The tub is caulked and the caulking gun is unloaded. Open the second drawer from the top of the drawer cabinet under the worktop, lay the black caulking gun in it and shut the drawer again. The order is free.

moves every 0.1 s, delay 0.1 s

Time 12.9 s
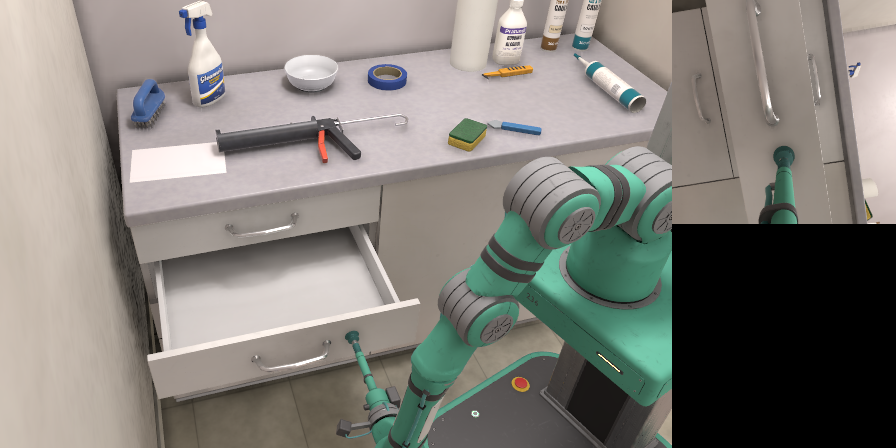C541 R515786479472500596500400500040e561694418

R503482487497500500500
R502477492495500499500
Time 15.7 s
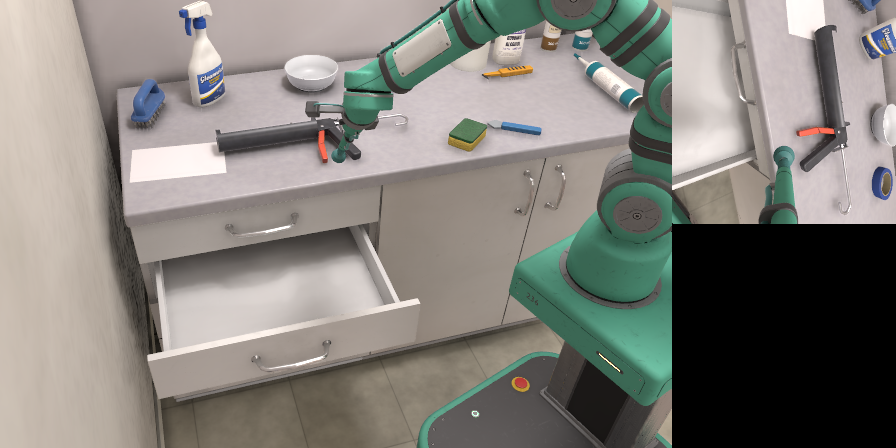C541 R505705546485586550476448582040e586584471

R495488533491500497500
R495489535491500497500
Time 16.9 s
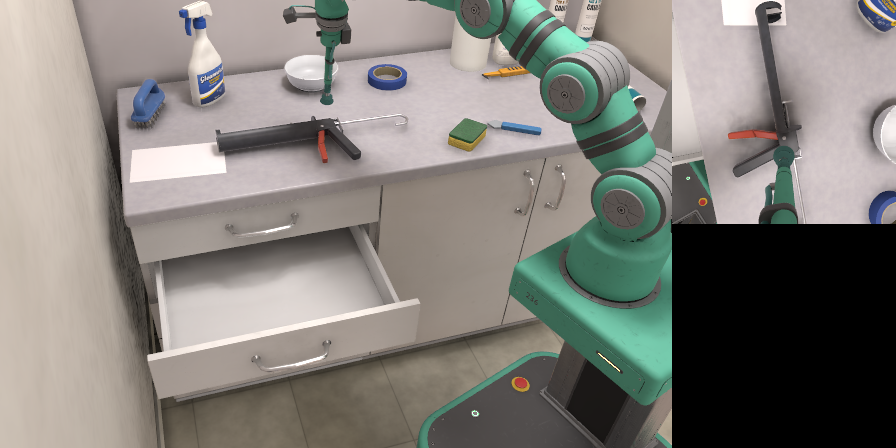C541 R498700589496599512472487595040e567611510

hold
hold
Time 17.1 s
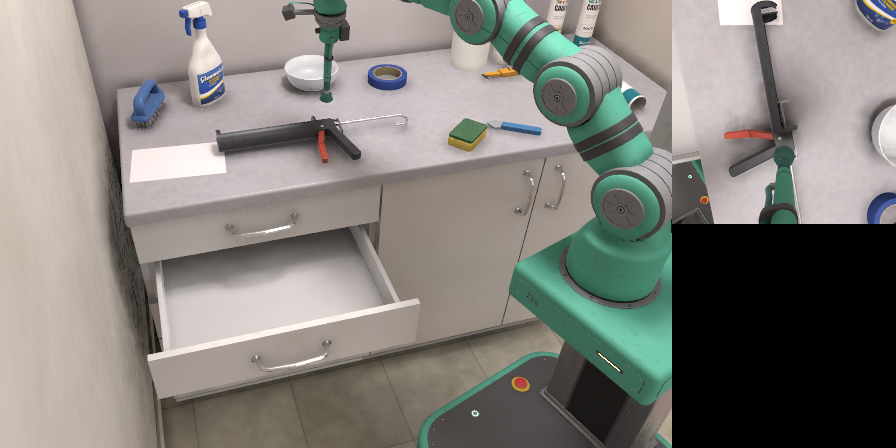C541 R498700590496599512472487595040e567612511

hold
hold
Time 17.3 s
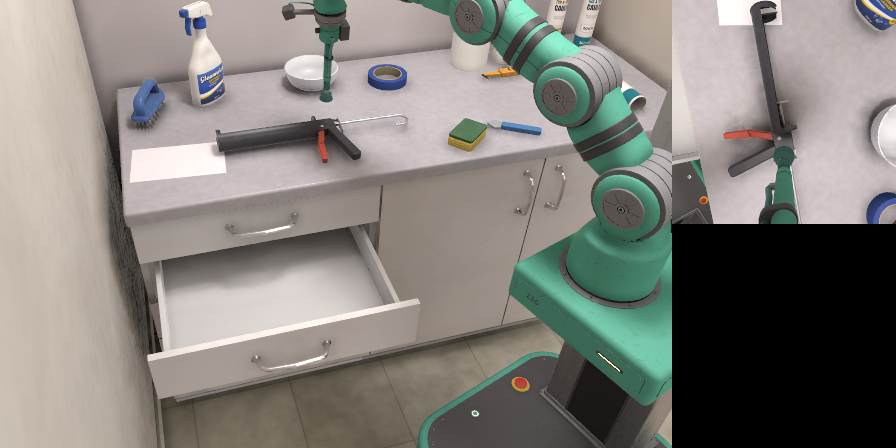C541 R498700590496599513472487595040e567611511

hold
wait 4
R501498498
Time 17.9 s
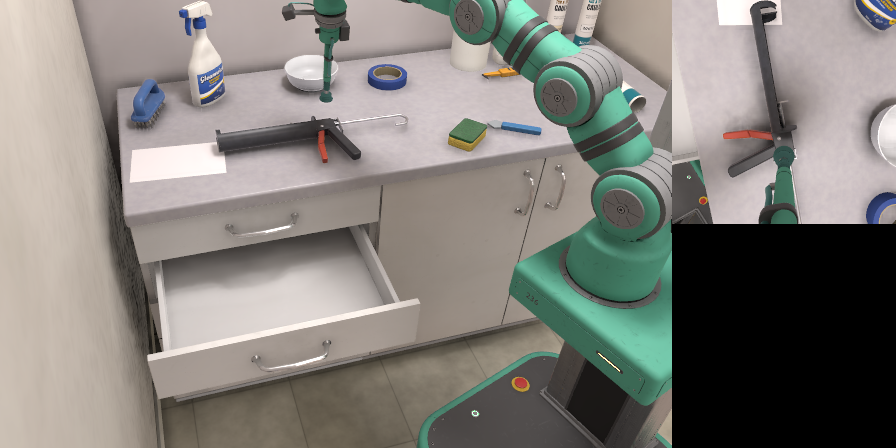C541 R498700590496599513472487595040e567611511

hold
R500498499
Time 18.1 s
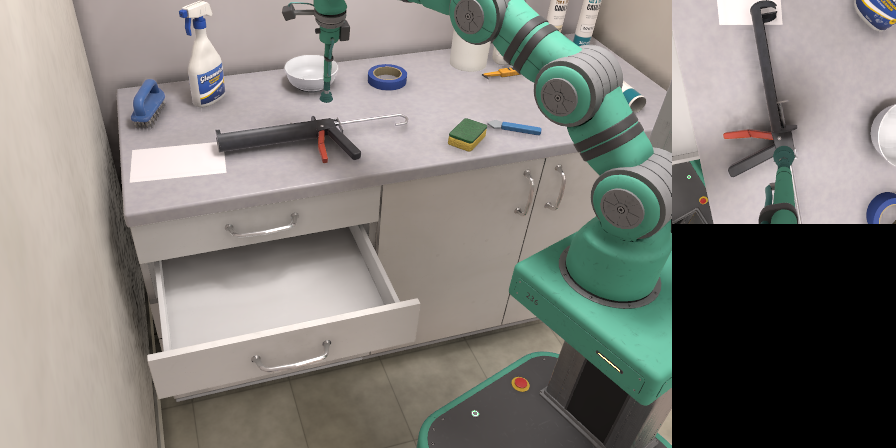C541 R498699589496599513472487595040e567611511

hold
hold
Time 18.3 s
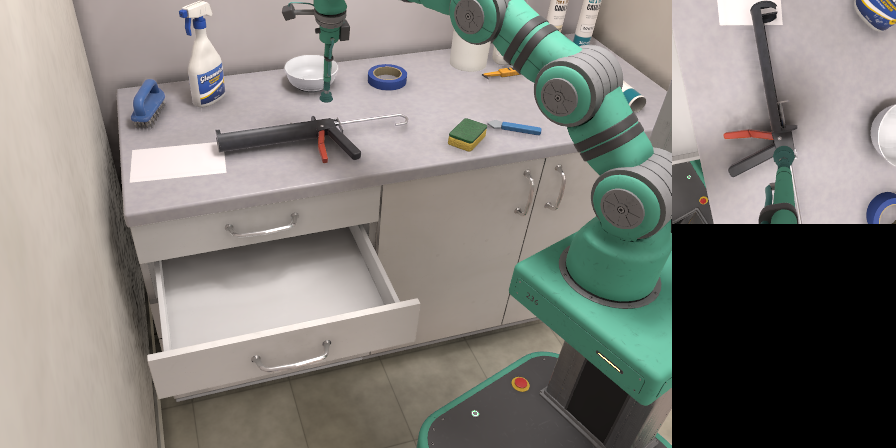C541 R498699590496599513472487595040e567611511

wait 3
R500506500
R500515501
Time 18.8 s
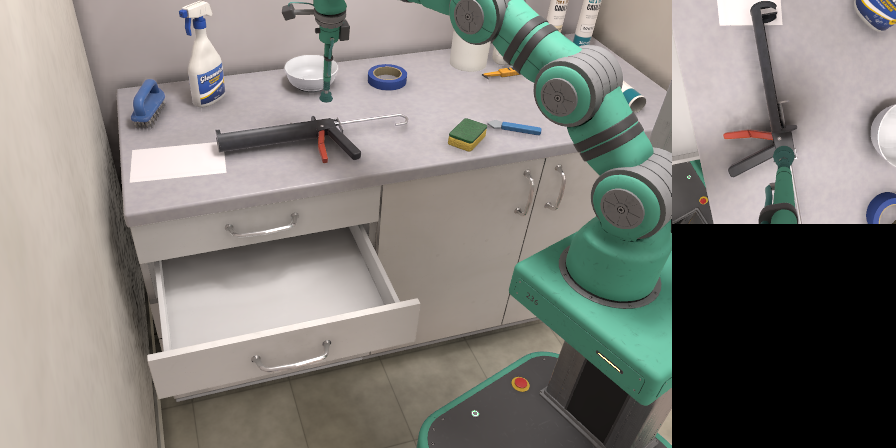C541 R498700590496599513472487595040e567612511

R500524502
R499527503500500500460
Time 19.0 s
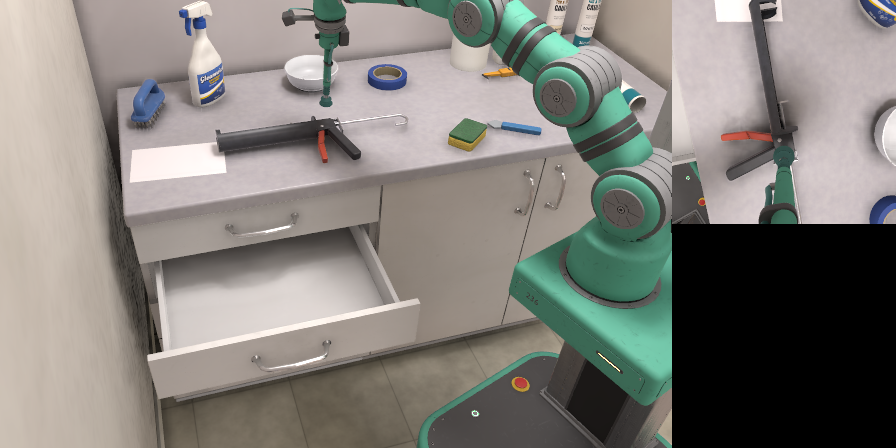C541 R498706590496599513472487595040e566614512

R499525503
R499519502
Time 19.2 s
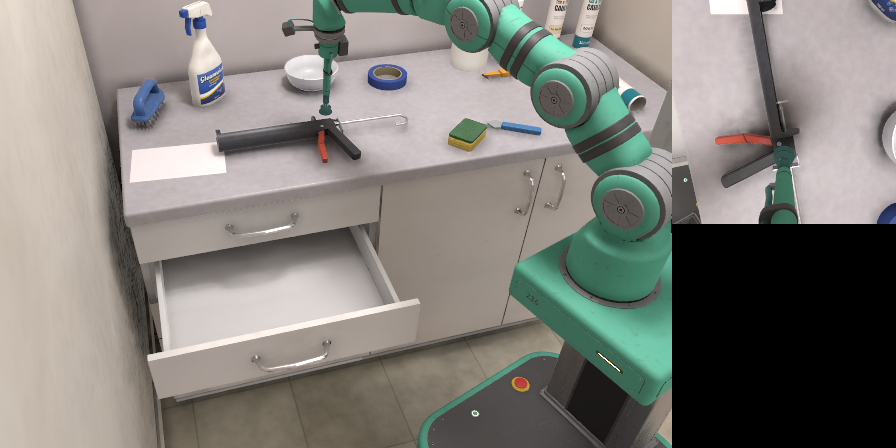C541 R497713591497599512472487595040e565617513

R500514501
R500510501
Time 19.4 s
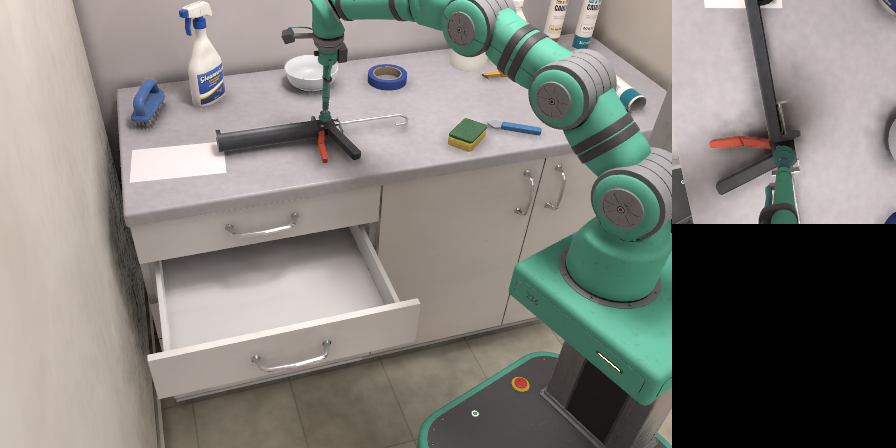C541 R497716592497599513472487595000e565619514

R500507500
R500506500
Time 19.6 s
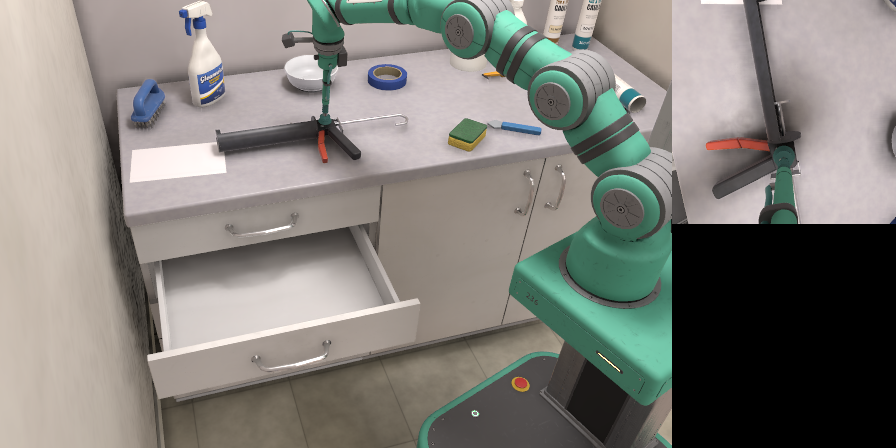C541 R497718592497599512472487595000e564620514

hold
R500499500
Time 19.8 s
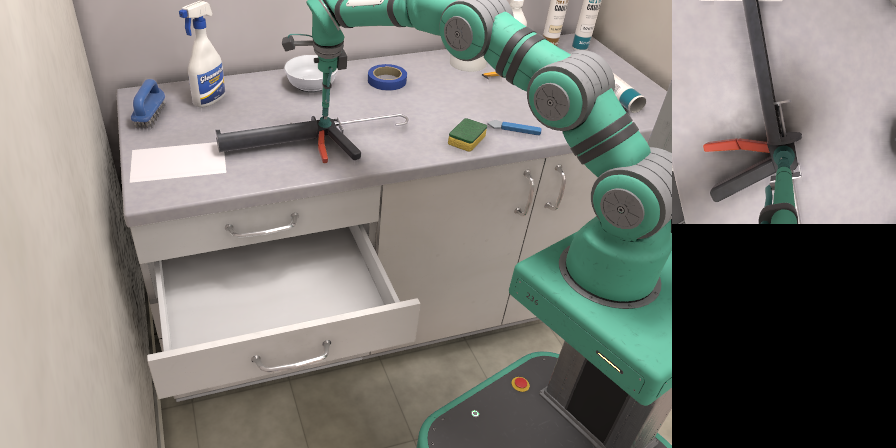C541 R497718592496599512472487595000e564621514

hold
hold
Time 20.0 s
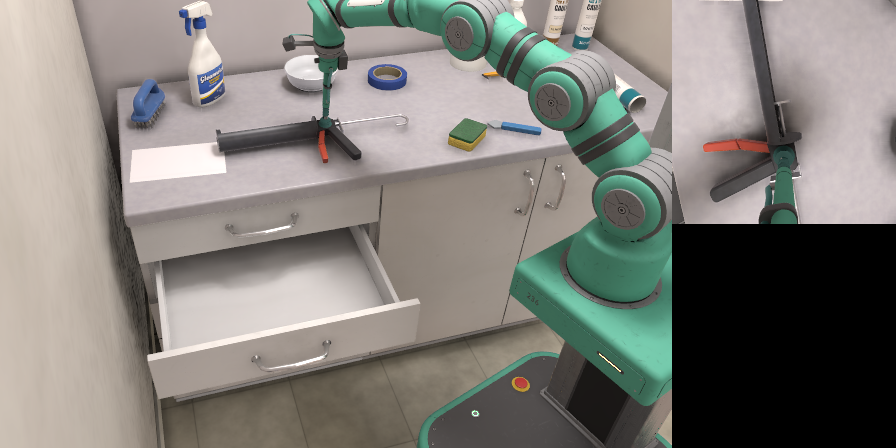C541 R497718592496599513472487595000e564620514

hold
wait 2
R499499501
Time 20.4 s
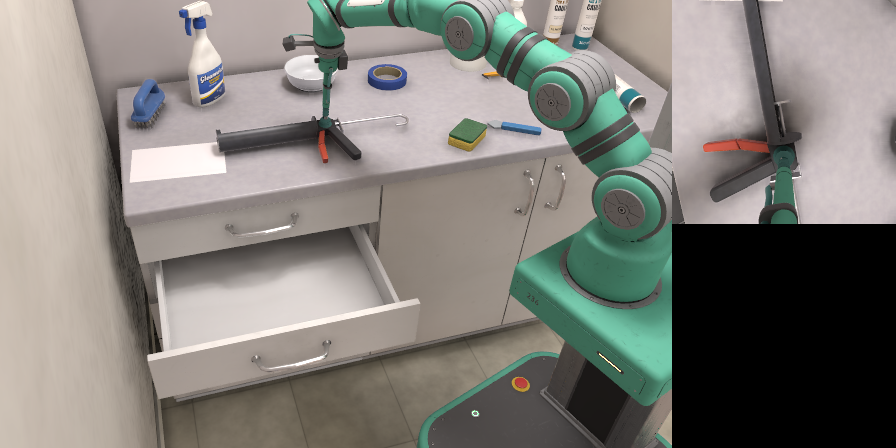C541 R497718592496599513472487595000e564620514

hold
hold
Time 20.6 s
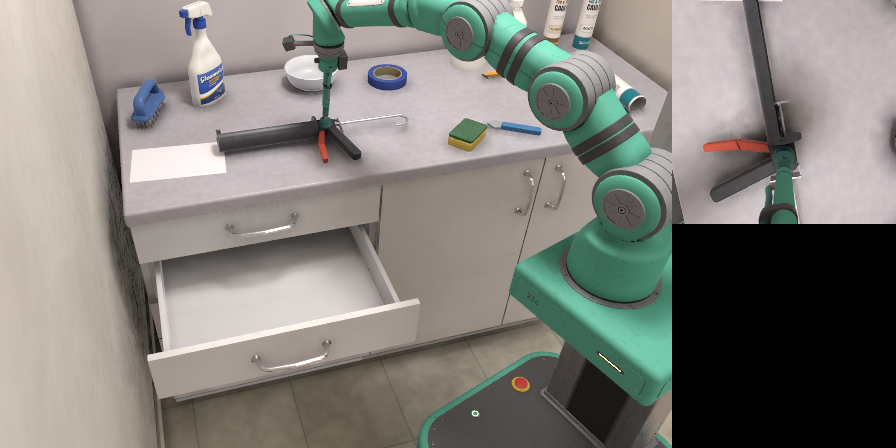C541 R497718592496599512472487595000e564621514

R499499500
R499497500
R500490499
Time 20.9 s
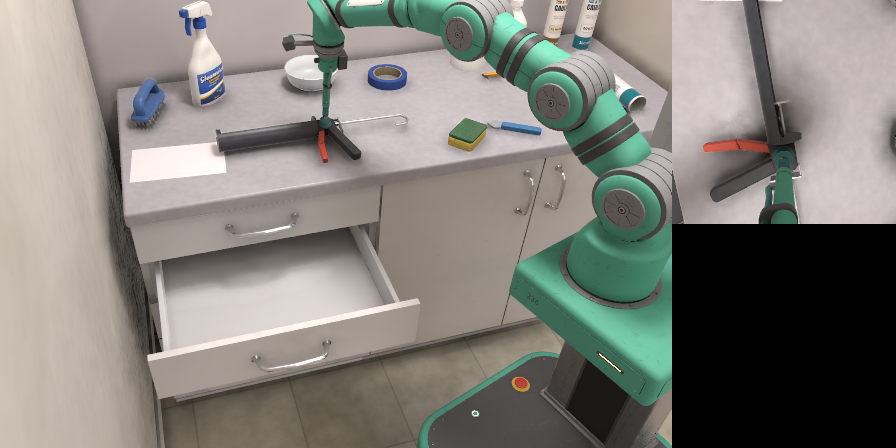C541 R497718592496599512472487595000e564621514

R500481498
R500472497
